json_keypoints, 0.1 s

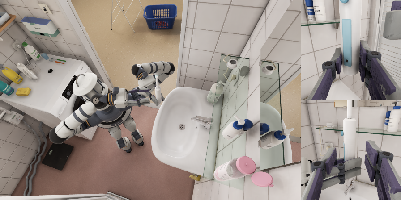R 255 217 1374, 39 92 -1, 92 -39 0, 50. L 279 274 1319, 100 5 0, 5 -100 0, 25. Camera 651 102 2053, -46 16 -87, 46 88 -9
{"right": {"points": [208.0, 106.7, 1374.6, 222.9, 230.8, 1373.6, 287.2, 203.4, 1373.4]}, "left": {"points": [158.9, 268.0, 1319.4, 279.9, 252.1, 1319.1, 277.5, 296.8, 1319.1]}}

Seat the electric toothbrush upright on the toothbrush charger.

{"right": {"points": [209.3, 109.6, 1374.6, 225.5, 233.1, 1373.6, 287.1, 206.9, 1373.4]}, "left": {"points": [158.8, 267.6, 1319.6, 279.2, 264.4, 1319.4, 278.1, 284.5, 1319.4]}}
